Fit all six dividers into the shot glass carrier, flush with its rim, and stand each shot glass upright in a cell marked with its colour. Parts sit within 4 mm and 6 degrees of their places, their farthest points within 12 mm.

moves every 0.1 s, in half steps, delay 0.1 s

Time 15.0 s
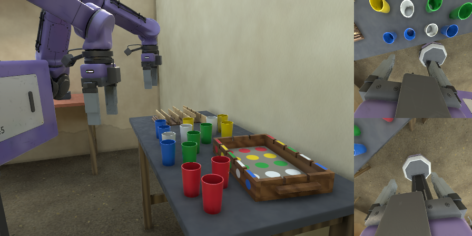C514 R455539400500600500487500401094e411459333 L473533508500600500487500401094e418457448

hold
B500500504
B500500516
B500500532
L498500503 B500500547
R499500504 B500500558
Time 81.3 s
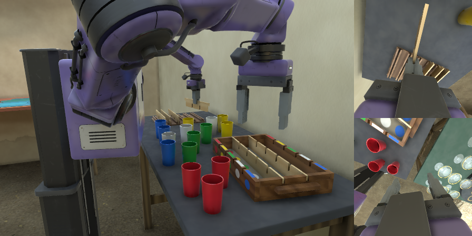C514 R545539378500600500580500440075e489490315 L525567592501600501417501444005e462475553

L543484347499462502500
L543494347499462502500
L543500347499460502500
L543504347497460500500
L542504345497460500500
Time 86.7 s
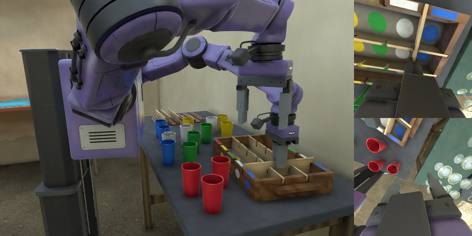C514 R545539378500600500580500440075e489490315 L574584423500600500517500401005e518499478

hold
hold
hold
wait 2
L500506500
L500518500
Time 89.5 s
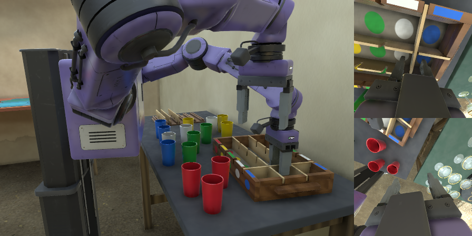C514 R545539378500600500580500440075e489490315 L575588423500600500517500401043e519501477

L493434518500504500500e492456527
L483412541500512500500e487432555
L470416574500520500500
L455440607502528501500
L444468629502534501500
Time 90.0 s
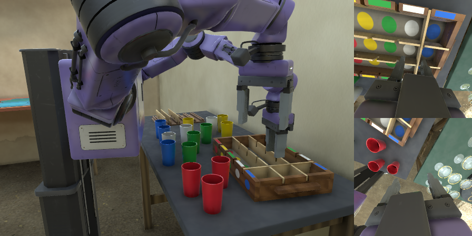C514 R545539378500600500580500440075e489490315 L572575430501600500510500401043e517491484

L437486639500538503500e465442634
L436494643500538503500e461456639
L436498643500538503500e456470639
L436500646502538501500e447478637
L435500645502540501500e440488636
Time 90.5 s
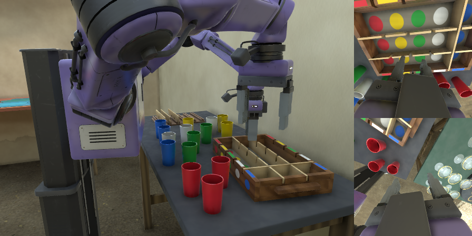C514 R545539378500600500580500440075e489490315 L561572457501600500486500401043e510479509

L436500646502540501500
L436500646502540501500
L436500646502538501500e412516628
L435500645502538501500e404528626
L436500643500538503500e396542622
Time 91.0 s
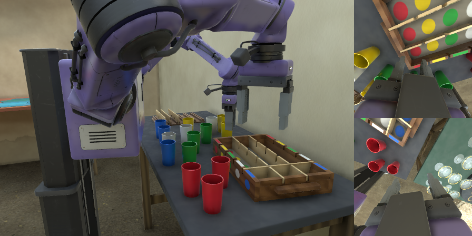C514 R545539378500600500580500440075e489490315 L549571486501600500461500408043e496478536

L435502645500538503500e386554616
L435502645502538501500e376568609
L435502645502538501500e371588600
L435500642502540501500e366624593
L437502639503540503500e371678581
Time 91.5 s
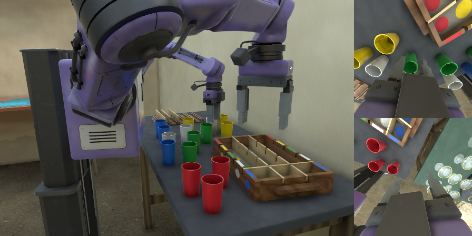C514 R545539378500600500580500440075e489490315 L536571514501600499439500421043e473489559

L438504635503540503500e381732558
L440504636503540503500e395740523
L439506640502538501500e403700493
L436506646503538503500e409644477
L431504652503536503500e414596471
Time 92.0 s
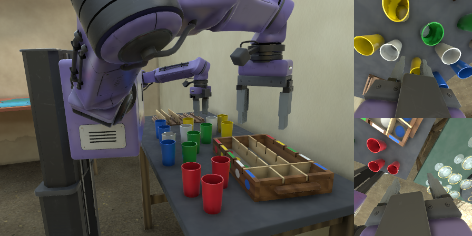C514 R545539378500600500580500440075e489490315 L525571540501600498420500441043e449530570

L431502652504536501500e424564471
L433502651503538503500e436538476
L433502651503538503500e443522480
L434500649503534503500e452506485
L435500648503524503500e461498490
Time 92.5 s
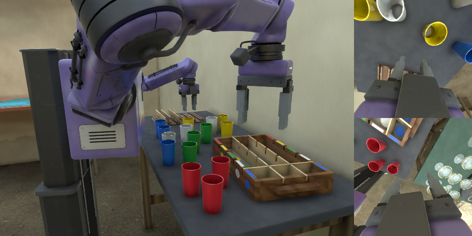C514 R545539378500600500580500440075e489490315 L513571570501600499407500462043e435544565

L434500646e470488495
L434500646502506501500e481492497
L435498648e492490501
L436498646e502488504
L440500636
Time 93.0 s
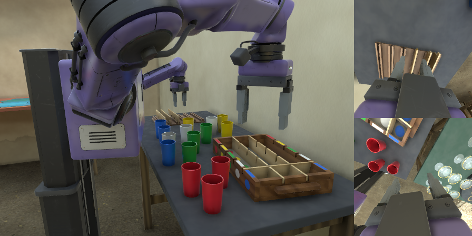C514 R545539378500600500580500440075e489490315 L501570598501600499405500470043e429543563

L447500618
L459500589
L474500554
hold
hold
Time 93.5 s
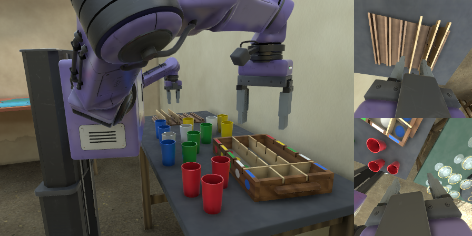C514 R545539378500600500580500440075e489490315 L492570617500600499405500470043e432541565

hold
hold
L500518500
L500540500
L500568500
L500588500e499544483
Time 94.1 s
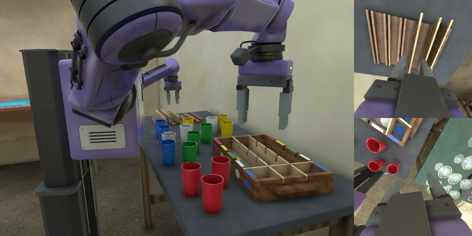C514 R545539378500600500580500440075e489490315 L492572618500600500405500470043e432542564

L500588500
L500576500500502500500
L500550500
hold
hold
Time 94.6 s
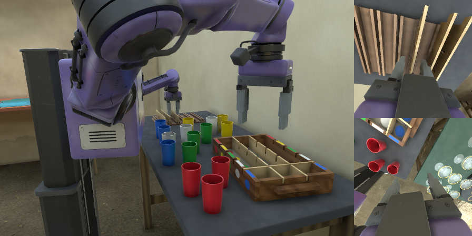C514 R545539378500600500580500440075e489490315 L492588618500600500404500471043e432549562

hold
hold
L500500500500500500460
L500500500500500500460
L500500500500500500462
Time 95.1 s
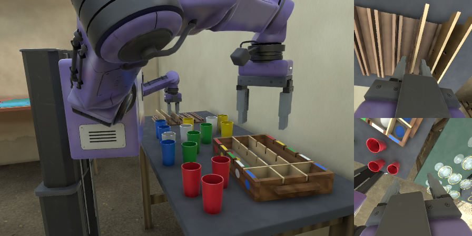C514 R545539378500600500580500440075e489490315 L492589618500600500404500471022e432549562

hold
L500496500
L501474498
L504448493500498500500
L515424468500490500500
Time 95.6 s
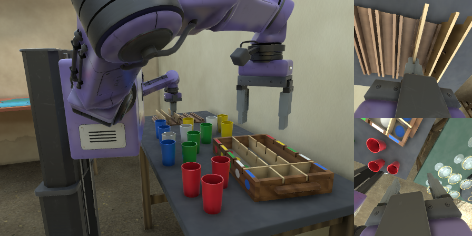C514 R545539378500600500580500440075e489490315 L492587618500600500404500471005e431549562

L527412439501482498500
L542422406500474500500e483466507
L551438383500466500500e485468505
L558452370499462502500e491466508
L560458364499460502500
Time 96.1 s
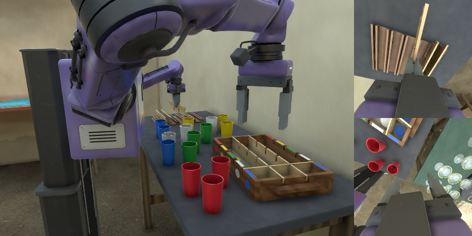C514 R545539378500600500580500440075e489490315 L498573603500600501410501457005e429543563

L561462362497460500500
L561464360497460500500
L561470360497460500500
L562476358497460500500
L562486358498460499500
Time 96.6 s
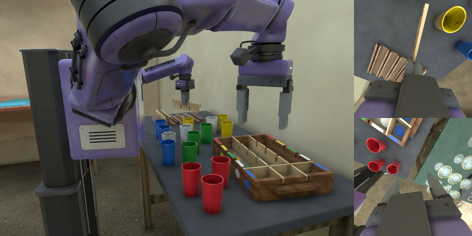C514 R545539378500600500580500440075e489490315 L510565577500600501425501434005e430534566

L564494357498460499500
L564498357498458499500
L564500357497458500500
L564502357497458500500
L564502357498458499500
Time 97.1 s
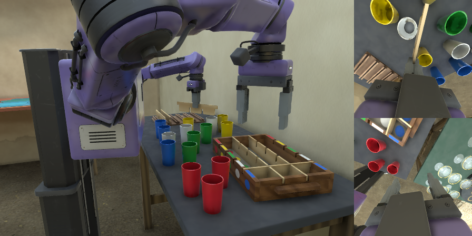C514 R545539378500600500580500440075e489490315 L523564549499600501445500416005e442526569

L564502357498458499500
L561500357498458499500
L562500358498460499500
L564500357498460499500
L564500357498458499500
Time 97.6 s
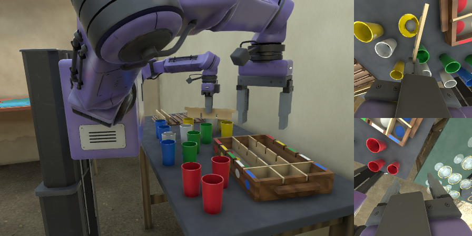C514 R545539378500600500580500440075e489490315 L535564522499600501471501404005e464516569

L564502357498458499500
L564500357498458499500
L564502357498458499500e622454418
L564504357498458499500e617464408
L564506357498460499500e609470399
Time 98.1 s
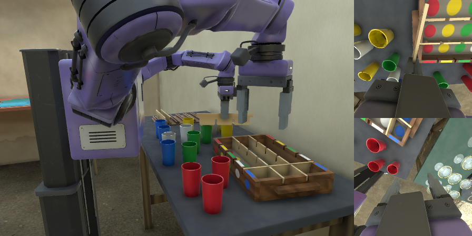C514 R545539378500600500580500440075e489490315 L548565494499600501498501400005e489504557

L564510357498468499500e602480392
L564514357498478499500e594486383
L562516358e585494378
L562516358500494497500e576504373
L562518358e567512368
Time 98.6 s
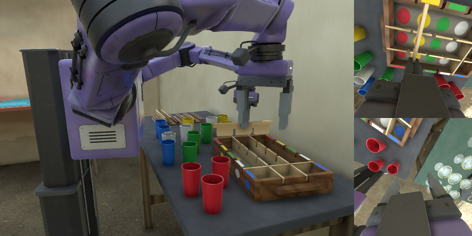C514 R545539378500600500580500440075e489490315 L560567467498600501516501401005e510500536

L563518361e559524366
L554524380
L544526403
L527522439
hold
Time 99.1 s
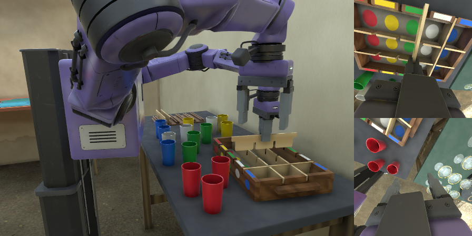C514 R545539378500600500580500440075e489490315 L570572443499600501516501401005e521504511

L506504490
L504500498498500499500
L503500500
hold
L500502500
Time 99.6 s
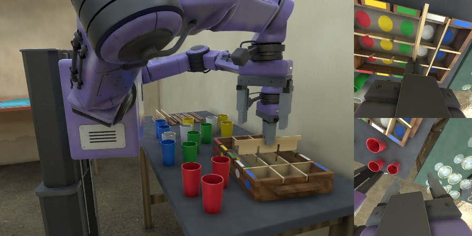C514 R545539378500600500580500440075e489490315 L572573441500600500516500401005e522505507

L500508500
L498518499
L498530499
L498542499
L500550500e504528501
L500552500
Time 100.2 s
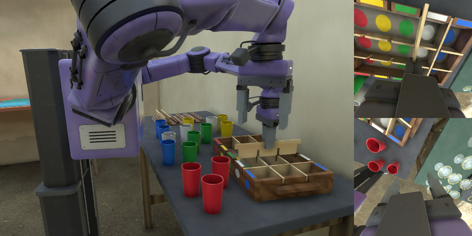C514 R545539378500600500580500440075e489490315 L572577440500600500516500401005e523507507

L500552500
L500550500500500500500
L503538500
hold
L500518500
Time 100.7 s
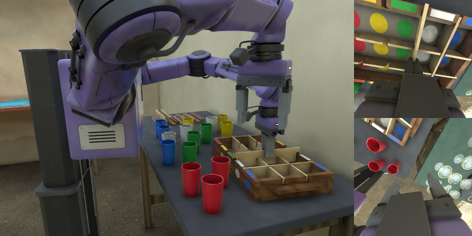C514 R545539378500600500580500440075e489490315 L572583440501600500517500401005e523510506

hold
hold
L500524500
L500530500
L500536500
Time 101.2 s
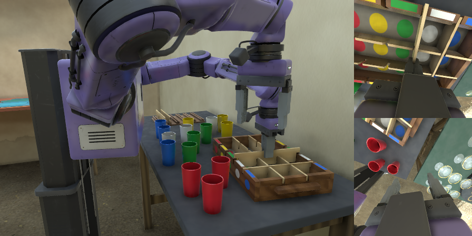C514 R544539378500600500580500440075e489490315 L572583440501600500517500401005e523510506

L500532500
hold
L500520500
hold
hold
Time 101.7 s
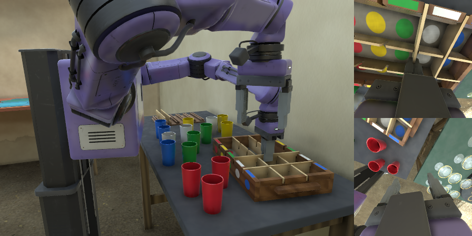C514 R545539378500600500580500440075e489490315 L572587440501600500517500401005e523512506

hold
hold
L503516500
L503518500
L503522500
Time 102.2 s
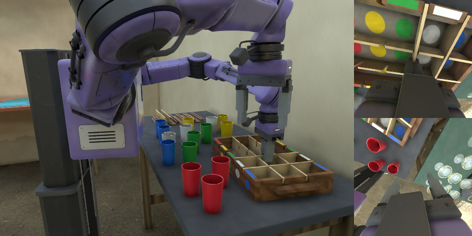C514 R545539378500600500580500440075e489490315 L571587440501600500517500401005e524512506

L503524500
L503518500
L502508501
L502502501e502506501
L502498501
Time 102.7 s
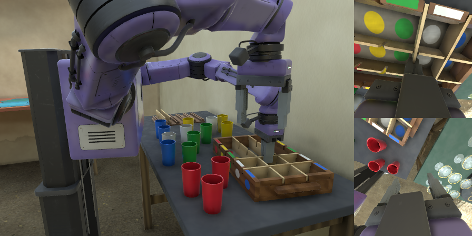C514 R545539378500600500580500440075e489490315 L572588440501600500517500401005e524512506

hold
hold
hold
L501498498499500502538
hold
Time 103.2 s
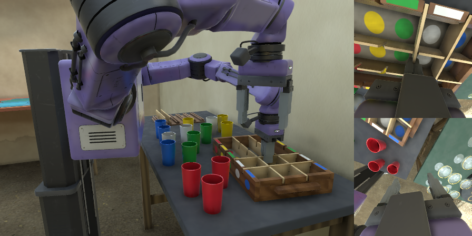C514 R545539378500600500580500440075e489490315 L572588440501600500517500401007e524513506

hold
hold
L499496502
L499474502
L496448507500502500500
L489420528500508500500e488458535
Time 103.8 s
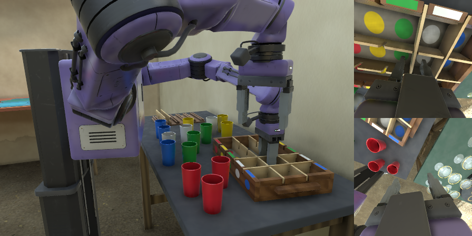C514 R545539378500600500580500440075e489490315 L572587440500600500517500401043e523512506

L477408554500514500500e479452564
L462426589500524500500e468460597
L449454617500532500500e457478622
L441478634502538501500e444494637
L438492642502540501500e434504636
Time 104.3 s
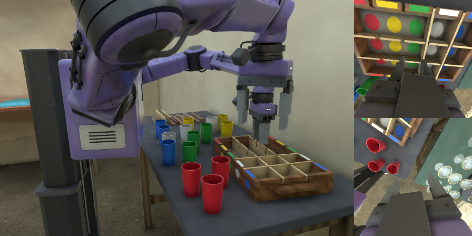C514 R545539378500600500580500440075e489490315 L567573452500600499506499400043e519504520

L436498643502542501500e423512634
L433500644502542501500e414516626
L432500642502542501500e403522620
L432500642502540501500e393524611
L432500642502540501500e385530602
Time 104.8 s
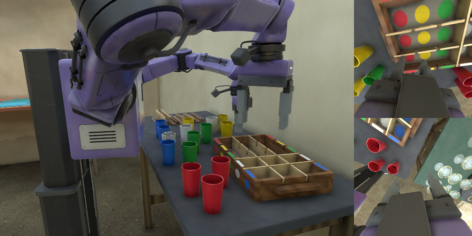C514 R545539378500600500580500440075e489490315 L555572479501600499478500402043e504506546

L430500641502542501500e375532592
L428500641502542501500e369536580
L426500640502542501500e364540568
L425500638502542501500
L422500639502542501500
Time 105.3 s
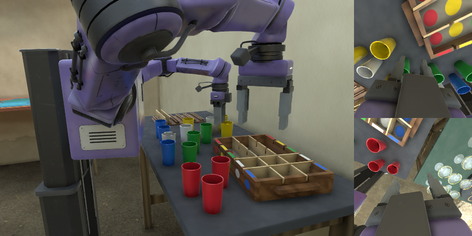C514 R545539378500600500580500440075e489490315 L542571507501600499452500412043e480513564

L422500639502540501500
L420500637503540503500
L419500636503540503500
L416500633502542501500
L416500633500542503500
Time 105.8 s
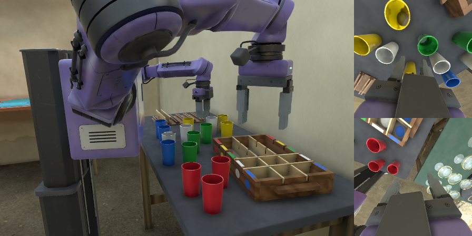C514 R545539378500600500580500440075e489490315 L527571534501600500430500428043e451522570

L414500632502542501500
L413500634502542501500
L411500632502542501500
L410500631502542501500
L408502630502540501500
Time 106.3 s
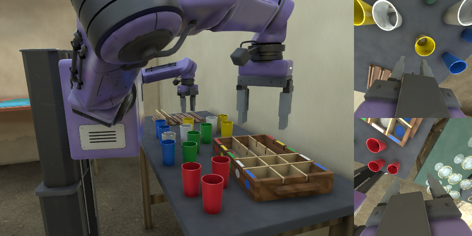C514 R545539378500600500580500440075e489490315 L510570559501600499413500451043e428532565

L407500628502532501500
L407500628502522501500
L404500629
L404500629502506501500
L403500627
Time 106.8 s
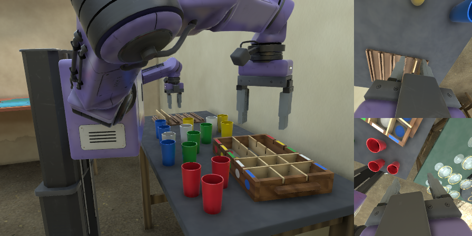C514 R545539378500600500580500440075e489490315 L493570584501600499405501469043e416539559

L405500624
L417500608
L431500588e500500500
L454500558e499494502
hold
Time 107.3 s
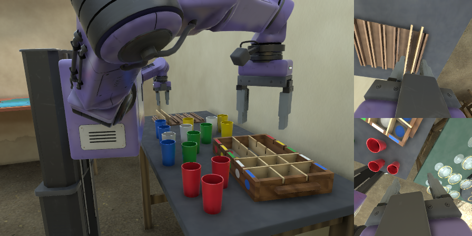C514 R545539378500600500580500440075e489490315 L476570607501600499404500470043e414541557

L489500512
hold
hold
hold
L499518502500500500485
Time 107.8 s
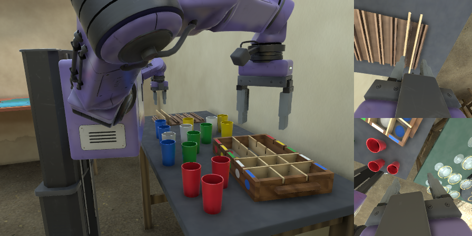C514 R545539378500600500580500440075e489490315 L473570611500600500404500470043e414541557

L499540502
L499570502
L499590502
L499590502e506550481
L499576502e506544484
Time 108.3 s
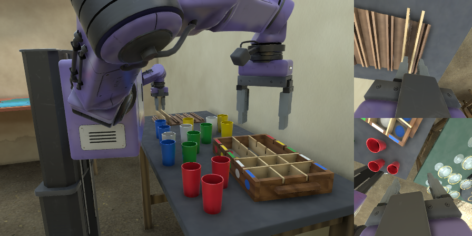C514 R545539378500600500580500440075e489490315 L473581611500600500405500470028e414545555

L500548500
L500526500
hold
hold
hold
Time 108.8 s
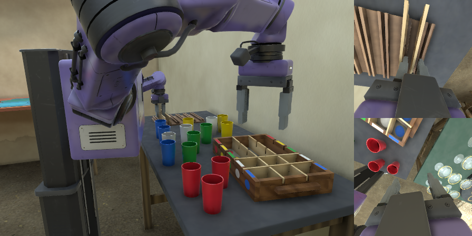C514 R545539378500600500580500440075e489490315 L473589611500600500404500470028e415551553

hold
L500500500500500500473
hold
hold
hold
L501486498
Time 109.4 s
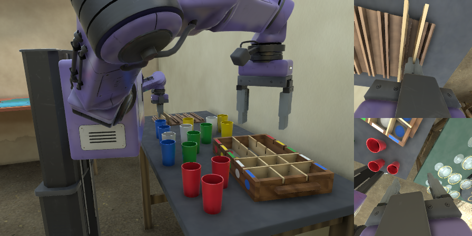C514 R545539378500600500580500440075e489490315 L473589611500600500404500470005e415551553

L503460497
L506426490500496500500
L517394478500492500500
L534388455499484502500e494432522
L556406427499476502500
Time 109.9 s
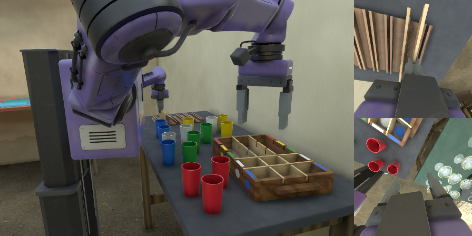C514 R545539378500600500580500440075e489490315 L473580610500600500405500469005e414545555

L574434403499466502500
L586460386499460502500
L591476377498458499500
L592484373498456499500
L592490370498456499500
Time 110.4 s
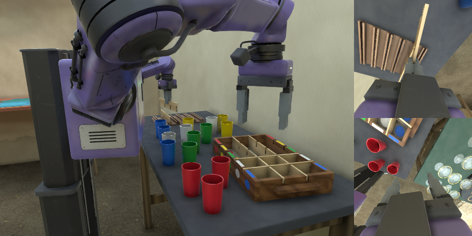C514 R545539378500600500580500440075e489490315 L487566593500600501414500449005e414533558

L592494370497456500500
L593496369497456500500
L591498367498454499500
L590500369498454499500
L589500368498454499500
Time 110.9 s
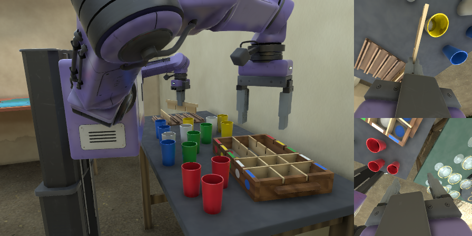C514 R545539378500600500580500440075e489490315 L505565568499600500433500426005e423525564

L586500368498456499500
L586500368498456499500
L584500367498456499500
L586500365498454499500
L584500364498454499500
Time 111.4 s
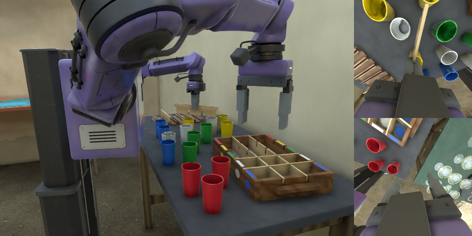C514 R545539378500600500580500440075e489490315 L522565542499600500458500409005e444521570

L581500364498454499500
L581498364498456499500
L580498363500456497500
L580498363500456497500
L577500363501454498500e639482438
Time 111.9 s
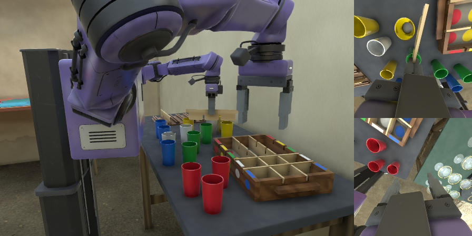C514 R545539378500600500580500440075e489490315 L538565516499600500487500401005e472518567

L575502362498458499500
L575506362498464499500
L575510362498474499500e620490405
L575516362e611498397
L573522362e601504389
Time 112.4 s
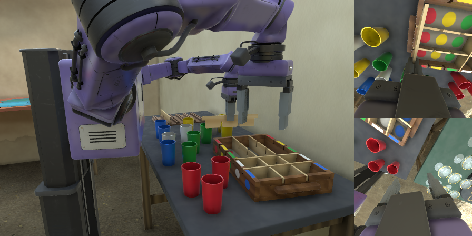C514 R545539378500600500580500440075e489490315 L553566489499600500513500401005e499515553

L573526362e591508383
L566528372e577508384
L555530391e560514398
L540528424
L525516456
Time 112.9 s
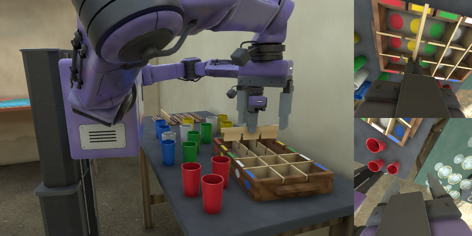C514 R545539378500600500580500440075e489490315 L566571463499600500516500401005e516516531

L513508482500500497500
hold
hold
hold
hold
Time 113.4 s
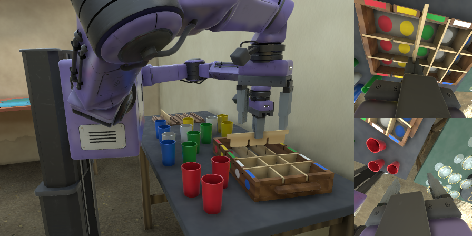C514 R545539378500600500580500440075e489490315 L569573458500600500516500401005e519517526

L500508500
L500518500
L500532500
L500542500
L500548500e503528500
L500550500e500530500
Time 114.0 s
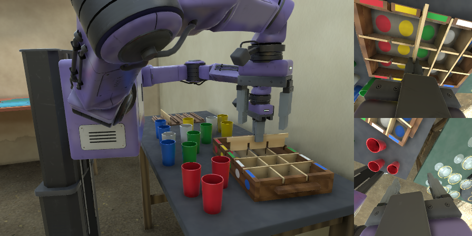C514 R545539378500600500580500440075e489490315 L569577458500600500516500401005e519519525

L500554500e500530500
L500554500502500501500e501532496
L500548500e501528496
L500542500e501522496
hold
